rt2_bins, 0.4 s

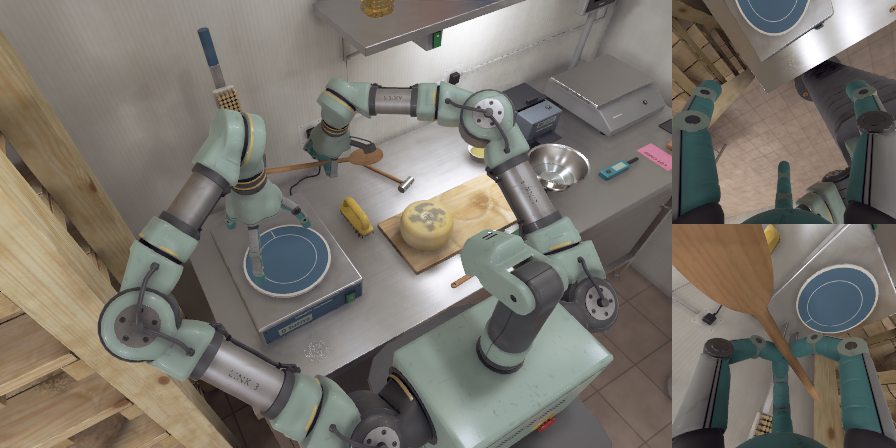R 635 -20 402, 33 5 -94, -27 96 -4, 5, tips 0 -10 129, 13 8 132, -7 0 128. L 406 218 508, 0 0 -100, 0 -100 0, 142, tips 0 82 147, 71 -41 147, -71 -41 147. Camera -120 320 1160, 58 -27 -77, -48 -87 -5

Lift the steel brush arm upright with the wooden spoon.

0 78 111 77 122 162 141 255 128 128 128 128 128 128 128 128 128 128 128 128 128 128 128 0 128 128 128 128 128 128 128 128 128
